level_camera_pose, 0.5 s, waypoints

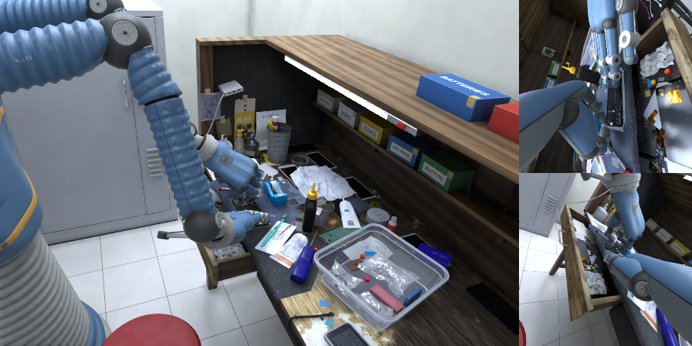R -29 784 807, 18 98 7, 29 -12 95, 47, tips 92 165 119, 47 232 152, 8 245 163, -30 231 155. L -6 730 1083, 31 81 50, -86 2 50, 1, tips 29 -56 176, 32 -94 178, 11 -70 119, -19 -65 107. Camera 1515, 3 51 86, 100 -6 0
R493696452518598507529488595047t500500500i500500500m500500500r500500500 L498683521531581550414502550001t500500500i500500500m500500500r500500500

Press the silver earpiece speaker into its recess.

R493697451517598505529490595046i500501499m501497503 L498683521530581551414500550001r500500499
